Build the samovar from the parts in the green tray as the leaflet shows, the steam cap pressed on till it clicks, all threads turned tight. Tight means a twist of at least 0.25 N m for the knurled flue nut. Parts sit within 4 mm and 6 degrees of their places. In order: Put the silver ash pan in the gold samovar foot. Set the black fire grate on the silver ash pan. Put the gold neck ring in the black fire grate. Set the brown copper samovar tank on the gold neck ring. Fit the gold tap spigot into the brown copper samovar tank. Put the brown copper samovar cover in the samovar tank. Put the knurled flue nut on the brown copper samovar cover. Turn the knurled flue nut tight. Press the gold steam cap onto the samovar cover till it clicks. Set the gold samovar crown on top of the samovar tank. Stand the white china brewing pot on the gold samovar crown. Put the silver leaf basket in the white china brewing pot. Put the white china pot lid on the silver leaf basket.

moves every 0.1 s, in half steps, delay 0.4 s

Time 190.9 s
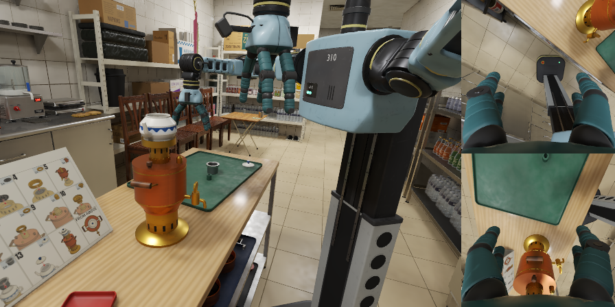C518 R463551484499600499599501483112t519434631i519566631m481566631r481434631e517495537 L515511360500600500475500597112t519566631i519434631m481434631r481566631e567470306

R532576622
R532578624
R532578622
R532580622
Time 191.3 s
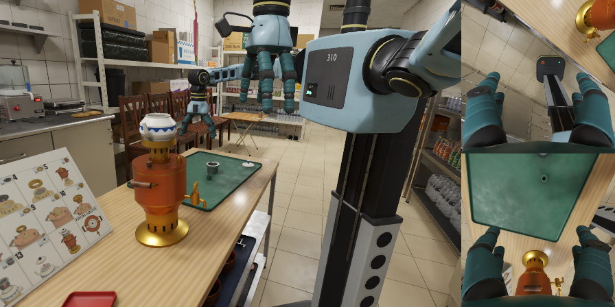C518 R468563503500600499599500483112t519434631i519566631m481566631r481434631e529495545 L515511360500600500475500597112t519566631i519434631m481434631r481566631e567470306

R533582620
R531586616
R530588610
R526584599502500500500
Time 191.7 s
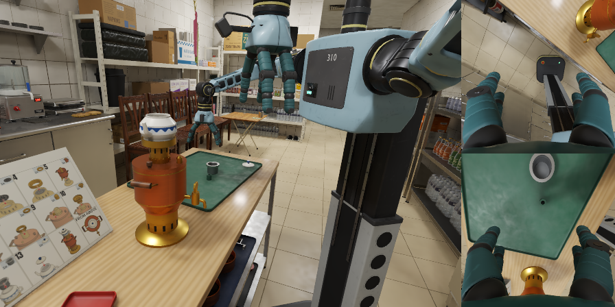C518 R472575522500600499599500483112t519434631i519566631m481566631r481434631e538493548 L515511360500600500475500597112t519566631i519434631m481434631r481566631e567470306

R523576586
R518560569
R515544551
R509528532
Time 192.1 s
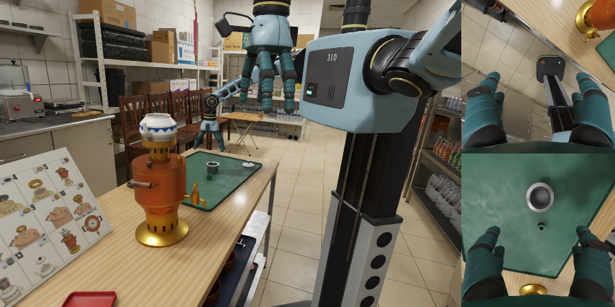C518 R477589539500600499599500483112t519434631i519566631m481566631r481434631e541493549 L515511360500600500475500597112t519566631i519434631m481434631r481566631e567470306

hold
hold
hold
R502498500
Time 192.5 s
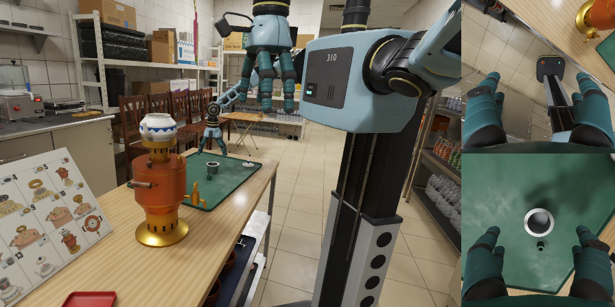C518 R479599550500600499599500483112t519434631i519566631m481566631r481434631e539495549 L514511360500600500475500597112t519566631i519434631m481434631r481566631e567470306

hold
Rt500502500i500497500m500497500r500503500
R502506498t500513500i500488500m500488500r500512500
R504518499i500488500m500488500
R505534497t500512500i500489500m500489500r500510500
R504548499t500505500i500496500m500491500r500509500
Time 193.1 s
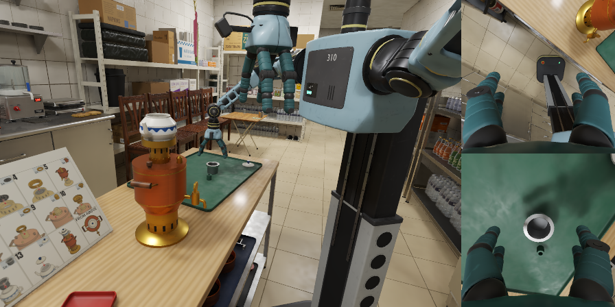C518 R480600552500600500599500483112t519434631i519566631m481566631r481434631e539496548 L514511360500600500475500597112t519566631i519434631m481434631r481566631e567470306

R502554498t500504500i500496500m500496500r500503500
R502552498i500496500m500496500r500503500
R502542498t500502500i500497500
R502532498t500510501i500486501m500486501r500514501
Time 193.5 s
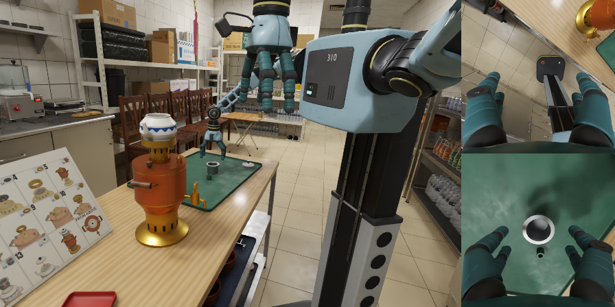C518 R480603552500600500599500483089t519448631i519553631m481554631r481446632e538497548 L515511360500600500475500597112t519566631i519434631m481434631r481566631e567470306

R502520498t500501500i500499500m500500499r500499500
Ri500501499m500502499r500500499
Rt500495499
R502500498
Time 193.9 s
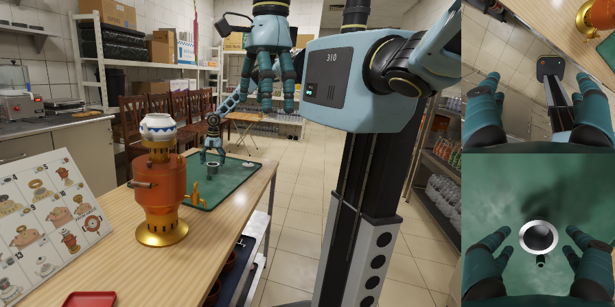C518 R480611551500600500599500483083t519451631i519550631m481549631r481450632e534501546 L514511360500600500475500597112t519566631i519434631m481434631r481566631e567470306

Rt500499500m500501500
hold
hold
hold
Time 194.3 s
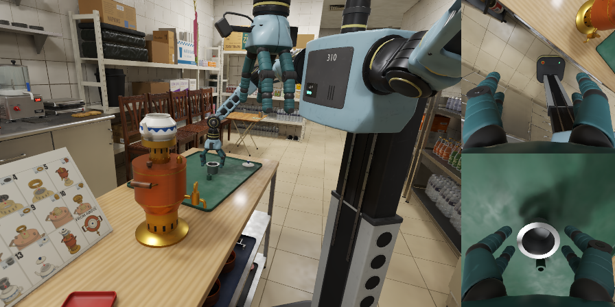C518 R480613552500600500599500483081t519451631i519549631m481548631r481452631e532502545 L515511360500600500475500597112t519566631i519434631m481434631r481566631e567470306

hold
R501498494
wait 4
Rt500501500i500498500m500498500r500501500
Rt500512500i500487500m500487500r500512500
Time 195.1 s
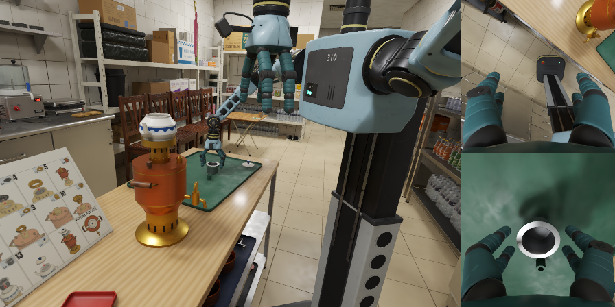C518 R480613551500600500599500483082t519451631i519549631m481549631r481452631e532502545 L514511360500600500475500597112t519566631i519434631m481434631r481566631e567470306

hold
Rt500512500i500487500m500488500r500512500
Rt500502500i500496500m500496500r500504500
Rt500508499i500487499m500488499r500512499
Rt500514497i500478496m500479496r500521496
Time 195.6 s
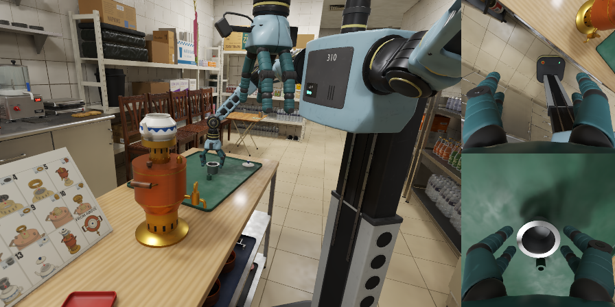C518 R480613551500600500599500483070t519458631i519543631m481543631r481457631e532502545 L514511360500600500475500597112t519566631i519434631m481434631r481566631e567470306

Rt500517496i500474494m500475494r500526494
Rt500516497
R502490498i500475494
R502478498t500514497r500523494
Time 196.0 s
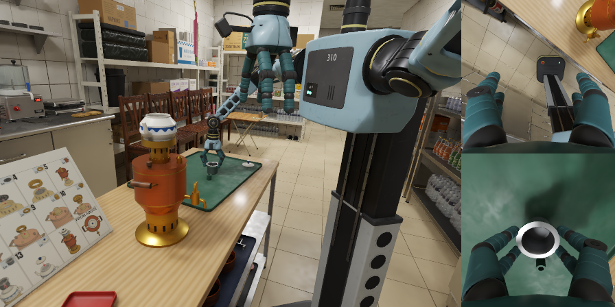C518 R480613551500600500599500483055t519465631i519535631m481534631r481465631e532502545 L514511360500600500475500597112t519566631i519434631m481434631r481566631e567470306

R497458493t499514498r500522495
R486438486
R470420469
R451406452t500513498i500476495m500478495
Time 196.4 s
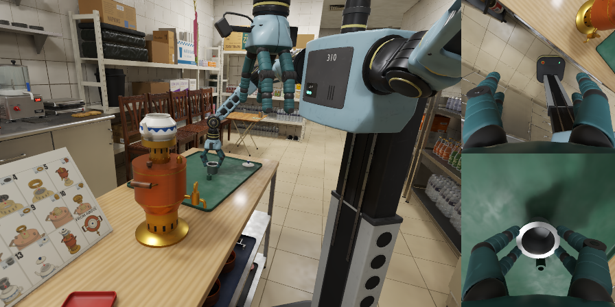C518 R480613551500600500599500483052t519466630i519535631m481534631r481466631e532502545 L514511360500600500475500597112t519566631i519434631m481434631r481566631e567470306

R437398434
R429396423
R426396414
R427398408
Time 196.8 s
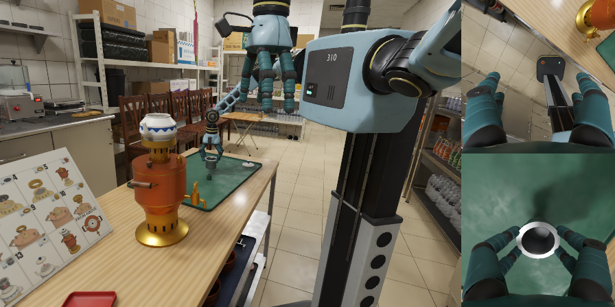C518 R477604548500600500599500483053t519466630i519535631m481533631r481466631e535499547 L515511360500600500475500597112t519566631i519434631m481434631r481566631e567470306

R432398403
R436398399
R441398396e445498474
R443398394e442496469
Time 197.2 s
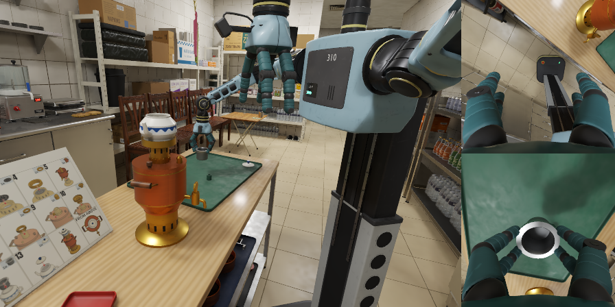C518 R466588537500600500599500483053t519466630i519535631m481533631r481466631e534497547 L514511360500600500475500597112t519566631i519434631m481434631r481566631e567470306

R447398393e439492464
R452398390
R458396389
R463396385i500477495m500479495r500521495
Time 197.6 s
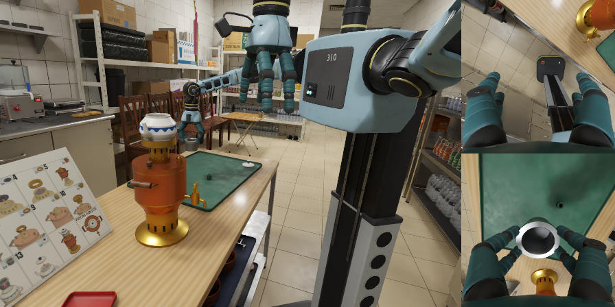C518 R456573522500600500599500483053t519466630i519535631m481533631r481466631e528498544 L514511360500600500475500597112t519566631i519434631m481434631r481566631e567470306

R469398386
R473398385
R477400383
R481398382
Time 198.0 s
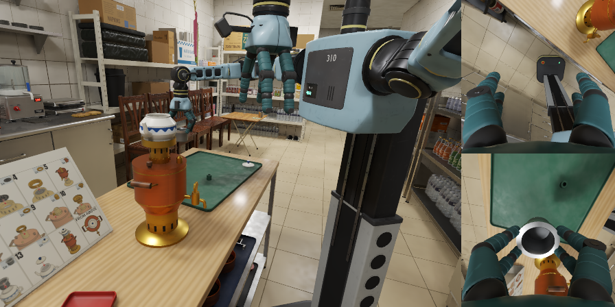C518 R448557505500600500599500483053t519466630i519535631m481533631r481466631e519496538 L514511360500600500475500597112t519566631i519434631m481434631r481566631e567470307

R488400381
R492398379
R496398380
R500398379e457450411
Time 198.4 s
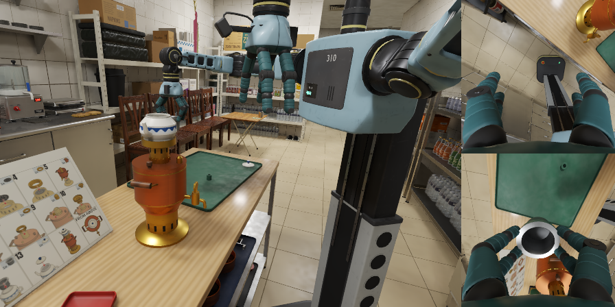C518 R443542488500600500599500483053t519466630i519535631m481533631r481466631e509494530 L514511360500600500475500597112t519566631i519434631m481434631r481566631e567470306

R506402378e458450403
R512408376e468440402
R517418371e477440399
R524432366
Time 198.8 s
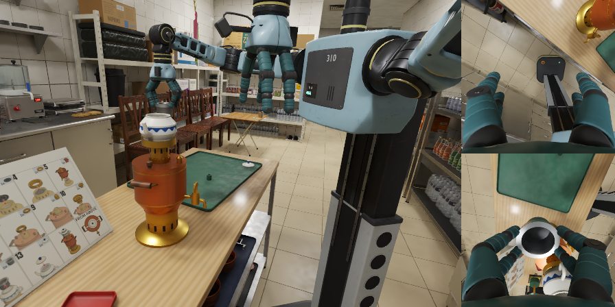C518 R441527469500600500599500483053t519466630i519535631m481533631r481466631e500489518 L514511360500600500475500597112t519566631i519434631m481434631r481566631e567470306

R531448361
R537462362
R537484378
R535508402
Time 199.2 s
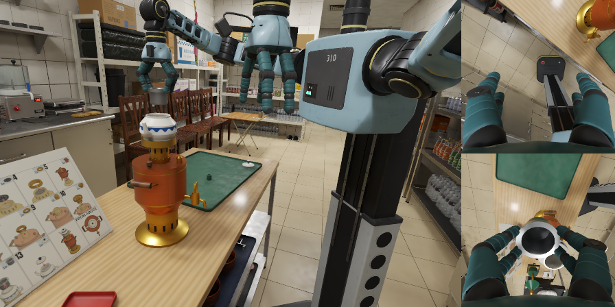C518 R442513450501600500599500483053t519466630i519535631m481533631r481466631e494481504 L515511360500600500475500597112t519566631i519434631m481434631r481566631e567470306

R526524433
R516530464
R508524487
hold
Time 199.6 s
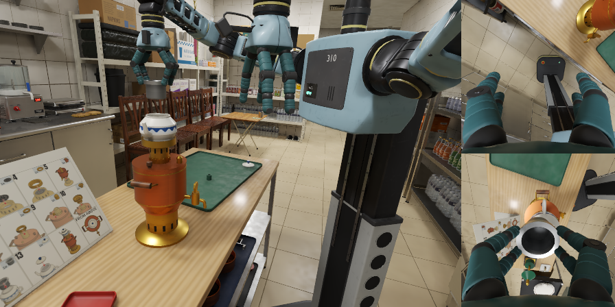C518 R446508429500600501599500483053t519466630i519535631m481533631r481466631e492475488 L515511360500600500475500597112t519566631i519434631m481434631r481566631e567470306

R504506503t499513498i501477494m501479495r501521495
Ri501477494m501479495r501521495
Ri501477494m501479495r501521495
Ri501477494m501479495r501521495
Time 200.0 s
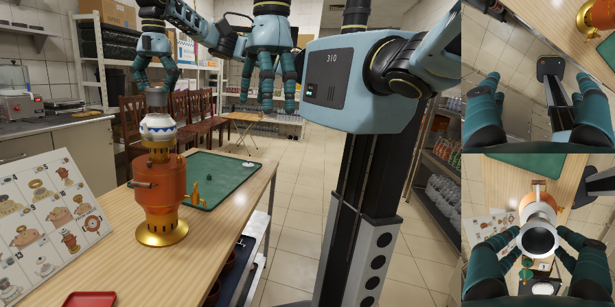C518 R449512423500600500599500483053t519466630i519535631m481533631r481466631e492476483 L515511360500600500475500597112t519566631i519434631m481434631r481566631e567471306

Ri501477495m501479495r501521495
Ri501477495m501478495r501521495
Ri501477495m501478495r501521495
R503500507i501477494m501478495r501521495
Ri501477494m501478495r501521495
Ri501477495m501478495r501521495
Ri501477495m501478495r501522495
Ri501477495m501478495r501522495
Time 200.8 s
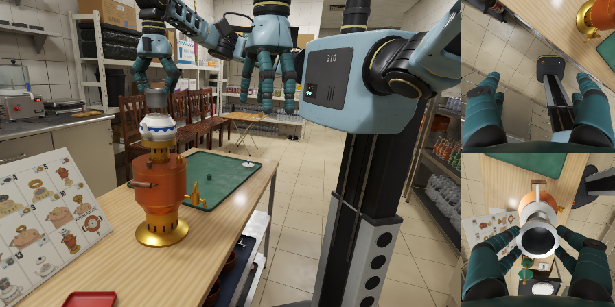C518 R449512423500600500599500483053t519466630i519535631m481533631r481466631e492477483 L515511360500600500475500597112t519566631i519434631m481434631r481566631e567471306

Ri501477495m501478495r501522495
Ri501477495m501478495r501521495
R502500502i501477495m501478495r501521495
R502508502i501477495m501478495r501521495
R502516500i501477495m501478495r502521495
R504526501i501477495m502478495r502522495
R504530501i502477495m502478495r502522495
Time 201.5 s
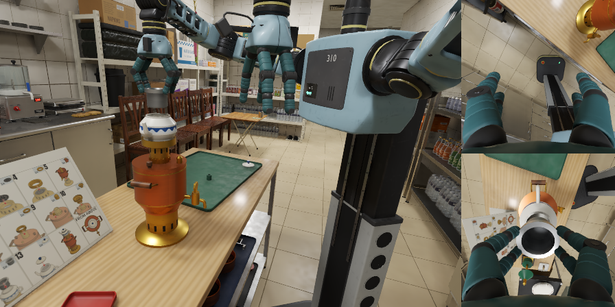C518 R449513423500600500599500483053t519466630i519535631m481533631r481466631e492477484 L515511360500600500475500597112t519566631i519434631m481434631r481566631e567471306

R504534503i502477495m502478495r502521495
R502536502i502477495m502478495r502521495
R502540502i502477495m502478495r502521495
R504544503i502477494m502478495r502522495
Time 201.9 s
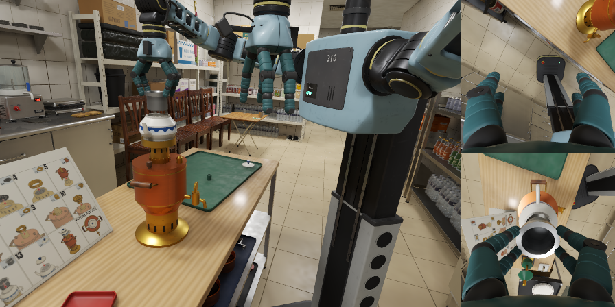C518 R449515423500600500599500483053t519466630i519535631m481533631r481466631e491478484 L515511360500600500475500597112t519566631i519434631m481434631r481566631e567471306

R504544503i502477494m502478494r502522495
R504540503i502477494m502478494r502522495
R502532502i502477495m502478495r502521495
R502524500i502477495m502479495r502522495
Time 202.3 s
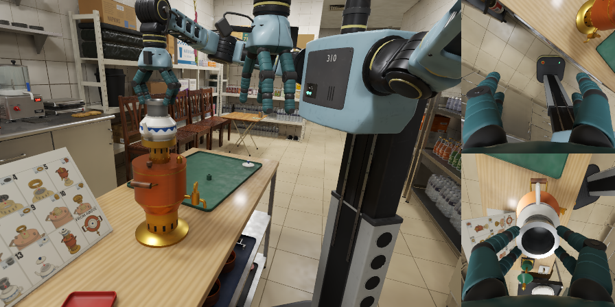C518 R449521423500600500599500483053t519466630i519535631m481533631r481466631e491481485 L515511360500600500475500597112t519566631i519434631m481434631r481566631e567471306

Ri502476494m502478495r502522495
R504508503i502476494m502478495r502522495
Ri502476494m502478495r502522495
Ri502476494m502478495r502522495
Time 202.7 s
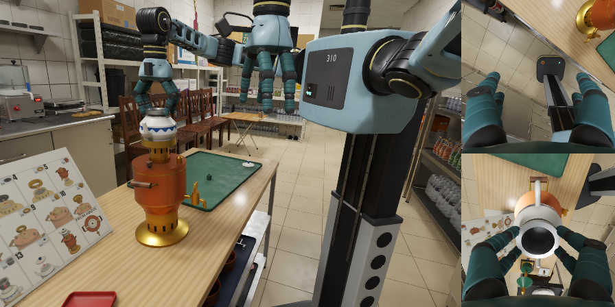C518 R449527423500600500599500483053t519466630i519534631m481533631r481466631e491483486 L515511360500600500475500597112t519566631i519434631m481434631r481566631e567471306

Ri502476494m502478495r502522495
Ri502476495m502478495r502522495
Rt499510499i501482497m501483497r501517497
Rt500503499i500494499m500494499r500506499
Rt500499500i500501500m500501500r500499500
Rt500497500i500503500m500503500r500497500
Rt500496500i500505500m500505500r500496500
Rt500490500i500511500m500512500r500490500
Ri500509500
Rt500495500i500505500m500507500r500494500
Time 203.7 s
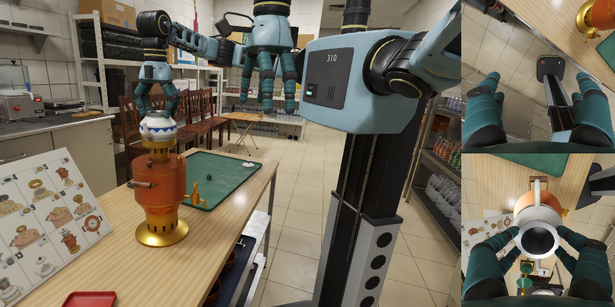C518 R449528423500600500599500483055t519464630i519535631m481534631r481464631e490484487 L515511360500600500475500597112t519566631i519434631m481434631r481566631e567471306

Rm500502500r500498500
hold
R502498500
R502492502
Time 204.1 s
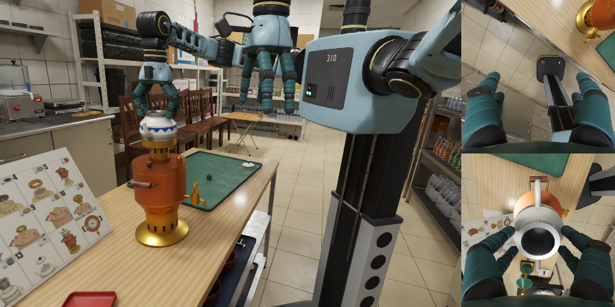C518 R449529423500600500599500483072t519456631i519544631m481543631r481457631e490484487 L515511360500600500475500597112t519566631i519434631m481434631r481566631e567471306

R502482502
R502470502
R505458505
R514446526500502500500
R526438553500506500500
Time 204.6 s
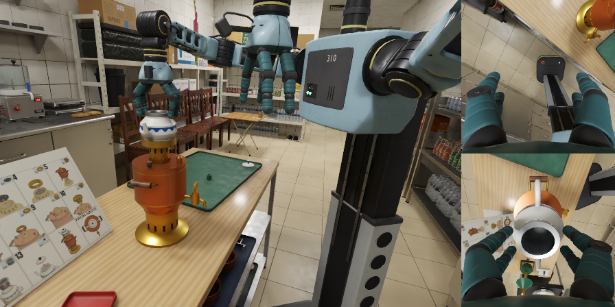C518 R449528423500600500599500483075t519455631i519545631m481545631r481455631e490484487 L515511360500600500475500597112t519566631i519434631m481434631r481566631e567471306

R543448587500510500500
R558466614500512500500
R565496631500514500500
R567522635500514498500
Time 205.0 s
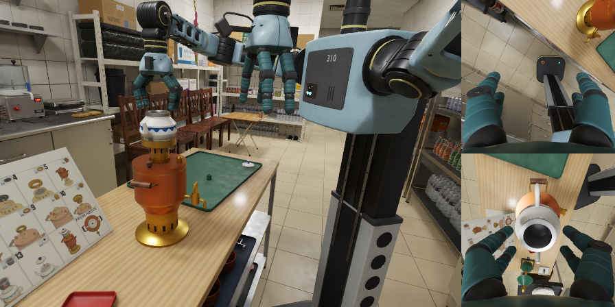C518 R449522424500600500599500483075t519455631i519545631m481545631r481455631e491482487 L515511360500600500475500597112t519566631i519434631m481434631r481566631e567471306

R567544633500514498500
R566558629500512498500
R566566627502512498500
R564572625503512496500
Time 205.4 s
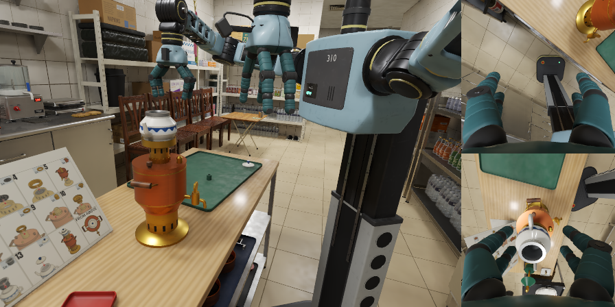C518 R457517440499600499597501477075t519455631i519545631m481545631r481455631e494481503 L515511360500600500475500597112t519566631i519434631m481434631r481566631e567471306

R564574625503514496500
R564574625501514496500
R564576625500514498500
R564574623500512498500
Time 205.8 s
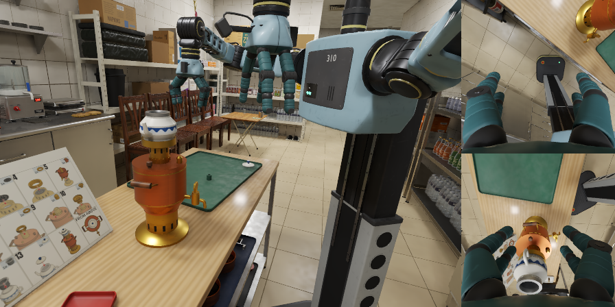C518 R467526460498600499595502470075t519455631i519545631m481545631r481455631e504486523 L515511360500600500475500597112t519566631i519434631m481434631r481566631e567471306

R564574623502512498500
R565574621502512498500
R565574621502512498500
R563574621500512498500
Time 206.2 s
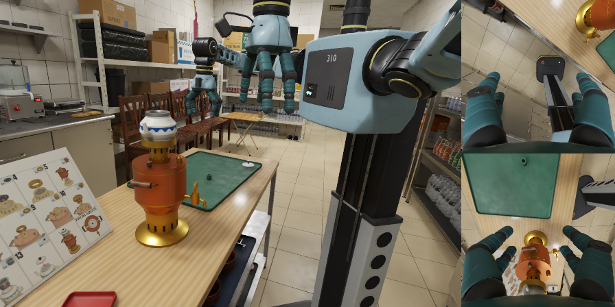C518 R476538479499600499593501463075t519455631i519545631m481545631r481455631e519491539 L515511360500600500475500597112t519566631i519434631m481434631r481566631e567471306

R563572621500512500500e630496522
R562572623502514500500e625498513
R563572621502514500500
R563572621502514500500
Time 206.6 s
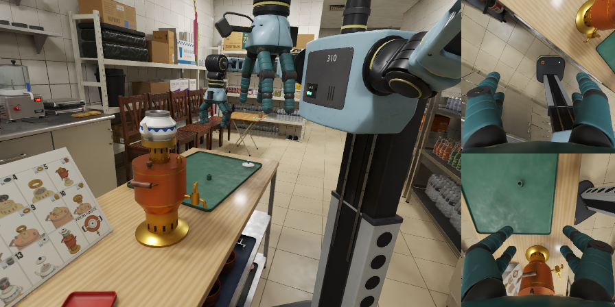C518 R486549498499600500591500458075t519455631i519545631m481545631r481455631e540493549 L515511360500600500475500597112t519566631i519434631m481434631r481566631e567471306

R563574621502512500500
R562574623502512500500
R563572621502512500500e565488487
R562572623502512500500e554492488
